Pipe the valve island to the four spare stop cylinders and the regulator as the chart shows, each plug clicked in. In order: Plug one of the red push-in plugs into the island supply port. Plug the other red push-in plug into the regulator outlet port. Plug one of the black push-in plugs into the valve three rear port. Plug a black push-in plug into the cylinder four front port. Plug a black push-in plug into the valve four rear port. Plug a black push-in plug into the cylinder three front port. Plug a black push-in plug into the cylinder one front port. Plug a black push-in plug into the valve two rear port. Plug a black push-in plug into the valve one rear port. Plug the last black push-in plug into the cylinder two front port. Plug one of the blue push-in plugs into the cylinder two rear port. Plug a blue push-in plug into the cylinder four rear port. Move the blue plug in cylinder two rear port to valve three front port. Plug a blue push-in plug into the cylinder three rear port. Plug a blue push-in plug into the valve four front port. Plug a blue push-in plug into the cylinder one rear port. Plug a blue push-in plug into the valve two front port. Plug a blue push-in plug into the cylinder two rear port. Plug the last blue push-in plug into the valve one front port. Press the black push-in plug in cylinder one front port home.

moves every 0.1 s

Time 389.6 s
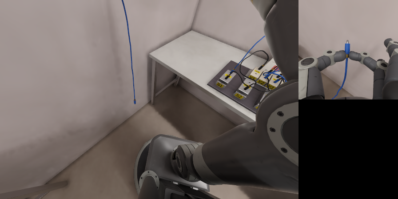C557 R468510364408528527528500596004t500483659i530594676m500511662r470593677e544520251 E513557

R501479500e500479499
R500478500e500479500
R500479500e500479500
R500478500e500479500
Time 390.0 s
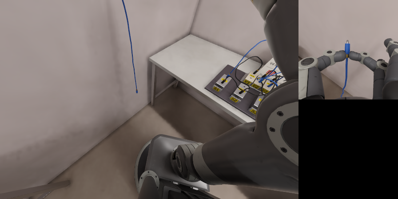C557 R468510364408528527528500596004t500483659i530594676m500511662r470593677e544520251 E513557

R500479500e500479499
R500480500e501479499
R500479500e501479499
R500477500e500479500
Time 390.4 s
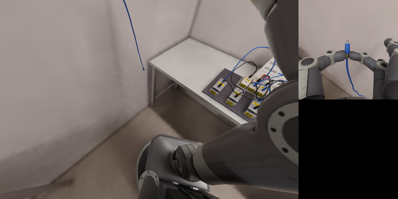C557 R468509364408527527528500596004t500483659i530594676m500511662r470593677e544520251 E513557

R500479500e500479499
R500480500e500479499
R500479500e500479499
R501478500e500479499
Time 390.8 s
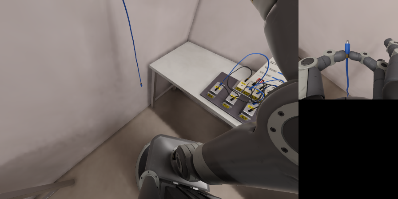C557 R468510364408527527528500596004t500483659i530594676m500511662r470593677e544520251 E513557

R500479500e500479499
R500478500e500479499
R500479500e500479499
R501479500e500479499
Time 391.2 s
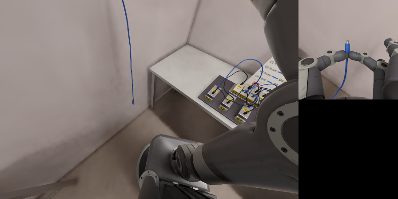C557 R468510364408528527528500596004t500483659i530594676m500511662r470593677e544520251 E513557

R500478500e500479499
R500477500e500479499
R500479500e500479499
R500479500e500479499
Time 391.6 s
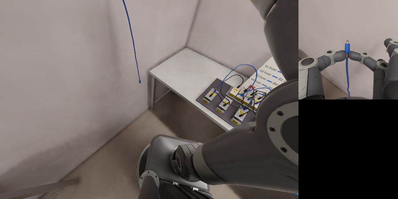C557 R468510364408528527528500596004t500483659i530594676m500511662r470593677e544520251 E513557

R500479500e500479499
R500481500e500479498
R501485500e501479497
R501488500e501484498
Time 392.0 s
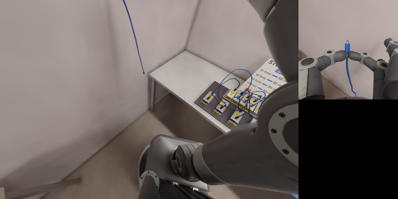C557 R469511364408527527528500596005t500483659i530594676m500511662r470593677e544520251 E513557

R500491499e500490499
R499494500e500495499
hold
hold
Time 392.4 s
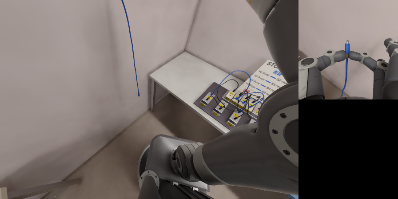C557 R468511364408527527528500596004t500483659i530594676m500511662r470593677e544518251 E513557

hold
hold
hold
hold
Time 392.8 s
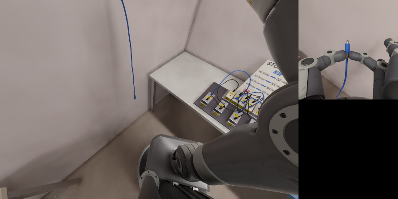C557 R468511364408527527528500596004t500483659i530594676m500511662r470593677e544519251 E513557

hold
hold
hold
hold
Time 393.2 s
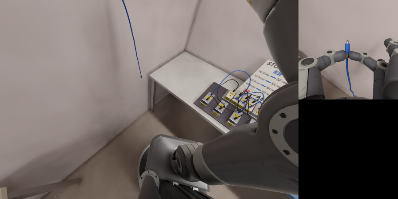C557 R468511364408527527528500596005t500483659i530594676m500511662r470593677e544519251 E513557

Rt500509495m500484490r500501499
hold
hold
hold
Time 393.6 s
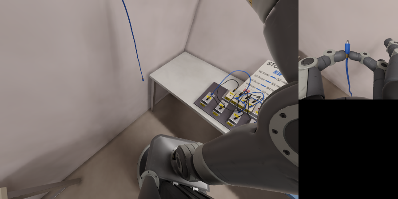C557 R468511364408527527528500596004t500483659i530594676m500511662r470594676e544519251 E513557

hold
hold
hold
hold
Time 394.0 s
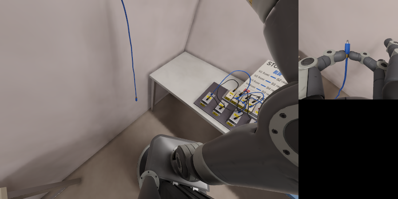C557 R468511364408527527528500596004t500483659i530594676m500511662r470594676e544519251 E513557

hold
hold
hold
hold
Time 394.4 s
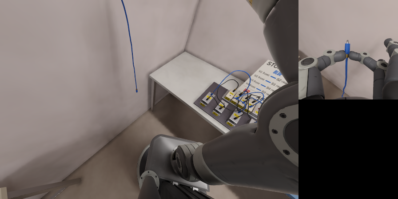C557 R468511364408527527528500596004t500483659i530594676m500511662r470594676e544519251 E513557

hold
hold
hold
hold
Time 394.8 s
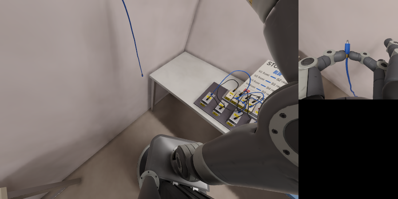C557 R468511364408527527528500596004t500483659i530594676m500511662r470594676e544519251 E513557

hold
hold
hold
hold
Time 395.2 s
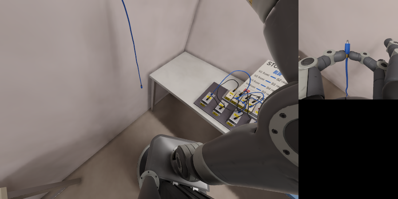C557 R468511364408527527528500596004t500483659i530594676m500511662r470594676e544519251 E513557

hold
hold
hold
hold
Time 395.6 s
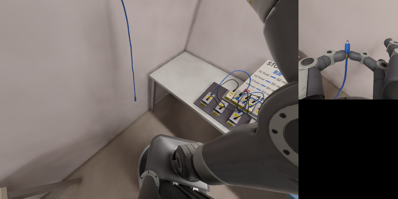C557 R468511364408527527528500596004t500483659i530594676m500511662r470594676e544519251 E513557

hold
hold
hold
hold
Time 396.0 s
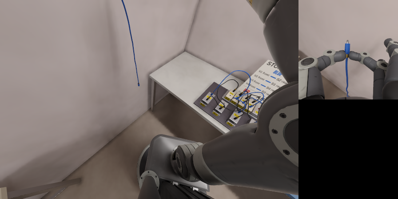C557 R468511364408527527528500596004t500483659i530594676m500511662r470594676e544519251 E513557

hold
hold
hold
hold
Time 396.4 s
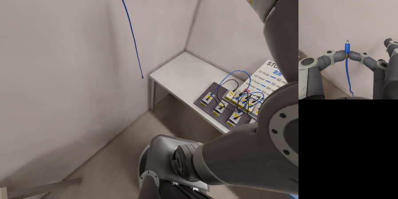C557 R468511364408527527528500596004t500483659i530594676m500511662r470594676e544519251 E513557

hold
hold
hold
hold
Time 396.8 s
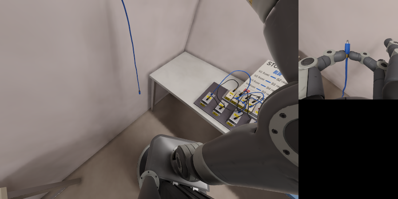C557 R468511364408527527528500596004t500483659i530594676m500511662r470594676e544519251 E513557

hold
hold
hold
hold
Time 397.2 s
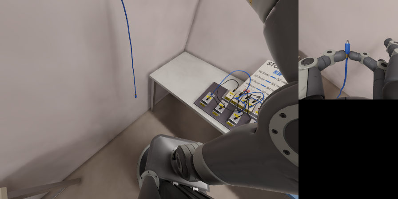C557 R468511364408527527528500596004t500483659i530594676m500511662r470594676e544519251 E513557

hold
hold
hold
hold
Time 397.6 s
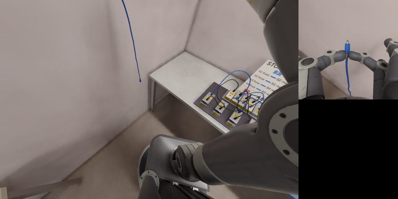C557 R468511364408527527528500596004t500483659i530594676m500511662r470594676e544519251 E513557

hold
hold
hold
hold
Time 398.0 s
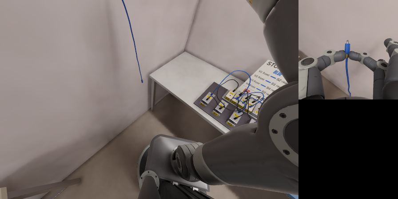C557 R468511364408527527528500596004t500483659i530594676m500511662r470594676e544519251 E513557

hold
hold
hold
hold
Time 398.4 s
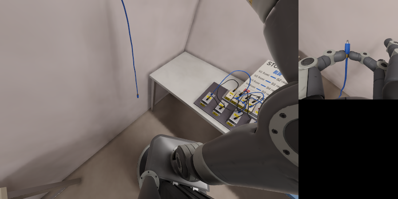C557 R468511364408527527528500596004t500483659i530594676m500511662r470594676e544519251 E513557

hold
hold
hold
hold
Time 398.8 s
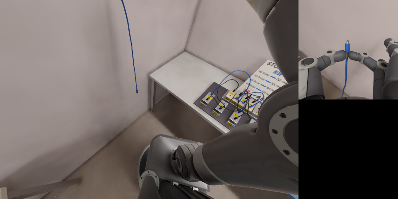C557 R468511364408527527528500596004t500483659i530594676m500511662r470594676e544519251 E513557

hold
hold
hold
hold
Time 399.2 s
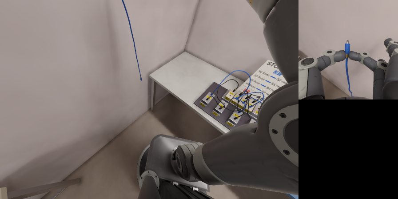C557 R468511364408527527528500596004t500483659i530594676m500511662r470594676e544519251 E513557

hold
hold
hold
hold
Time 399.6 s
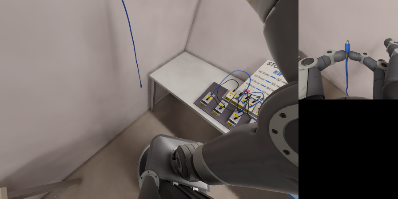C557 R468511364408527527528500596004t500483659i530594676m500511662r470594676e544519251 E513557

hold
hold
hold
hold
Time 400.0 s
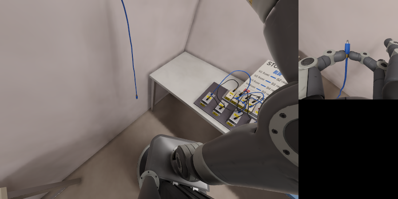C557 R468511364408527527528500596004t500483659i530594676m500511662r470594676e544519251 E513557

hold
hold
hold
hold
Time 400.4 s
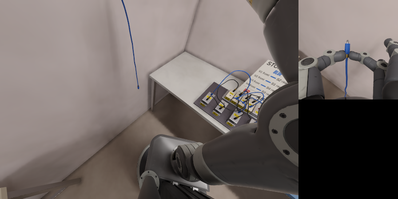C557 R468511364408527527528500596004t500483659i530594676m500511662r470594676e544519251 E513557

hold
hold
hold
hold
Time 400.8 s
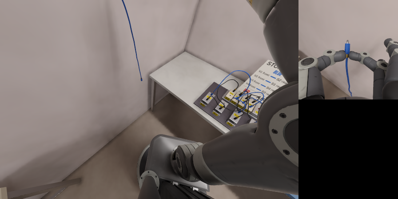C557 R468511364408527527528500596004t500483659i530594676m500511662r470594676e544519251 E513557

hold
hold
hold
hold
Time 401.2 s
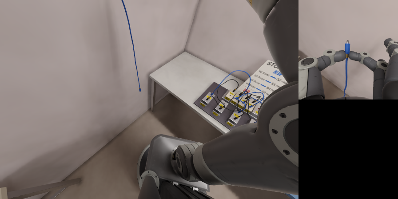C557 R468511364408527527528500596004t500483659i530594676m500511662r470594676e544519251 E513557

hold
hold
hold
hold
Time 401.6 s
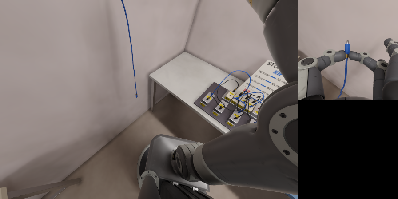C557 R468511364408527527528500596004t500483659i530594676m500511662r470594676e544519251 E513557

hold
hold
hold
hold
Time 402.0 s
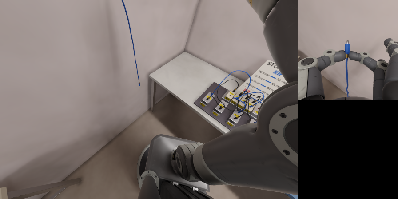C557 R468511364408527527528500596004t500483659i530594676m500511662r470594676e544519251 E513557

hold
hold
hold
hold
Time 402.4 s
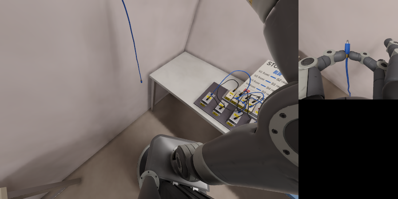C557 R468511364408527527528500596004t500483659i530594676m500511662r470594676e544519251 E513557

hold
hold
hold
hold
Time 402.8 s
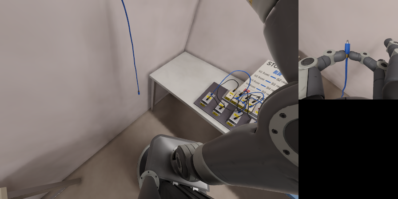C557 R468511364408527527528500596004t500483659i530594676m500511662r470594676e544519251 E513557

hold
hold
hold
R501498502500502499500
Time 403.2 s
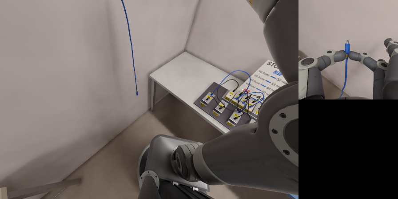C557 R468511364408528527528500596004t500483659i530594676m500511662r470594676e544519251 E513557

R502496505500505499500
R503493509500508499500
R504492513500511499500
R506490518500514499500t500511494m500483489
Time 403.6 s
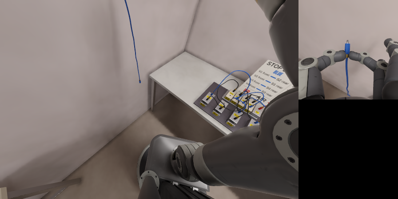C557 R470509369413529539541500591004t500483659i530594676m500511662r470594676e544518249 E513557

R509488520500515499500
R512489522500516499500t500512492m500481486
R514490524500516500500t500514491m500478484
R516490525500516500500t500516490m500475482
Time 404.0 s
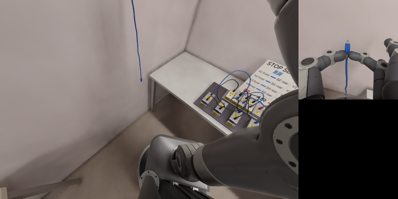C557 R475504380424530558560500580004t500483659i530594676m500511661r470594676e543518249 E513557

R518491527501516500500t500517489m500473480
R520491528501516500500t500519487m500471477
R522492529501516501500
R526493531501516501500
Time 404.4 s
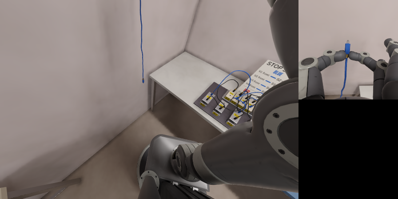C557 R485500393439530574577500563004t500483659i530594676m500511661r470594676e543519252 E513557

R528494532502516501500
R528495532502516501500
R529496531502515501500
R530497531502514501500
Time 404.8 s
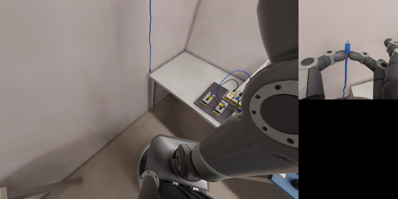C557 R498498407457527586589500545004t500483659i530594676m500511661r470594676e542519257 E513557

R531497531502513501500
R531499531503513500500
R531500530503513500500
R532502529502513501500
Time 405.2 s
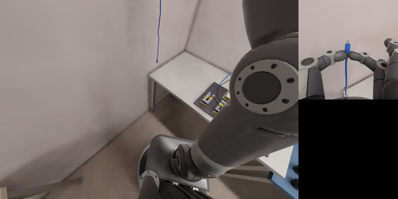C557 R511497421474524593596500527004t500483659i530594676m500511661r470594676e542520265 E513557

R533504529502513500500
R532508527502513500500
R533511525501513500500
R533515523501513500500
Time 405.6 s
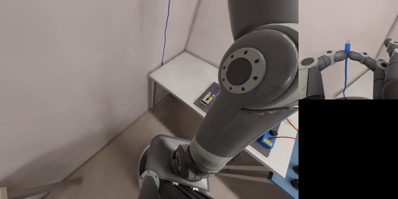C557 R526501433492523597600500508004t500483659i530594676m500511661r470594676e542522273 E513557

R533520520501512500500
R531525516500511500500
R529529511499511500500t500518488m500473480
R526534506498510500500t500516489i500499500m500475483r500499501
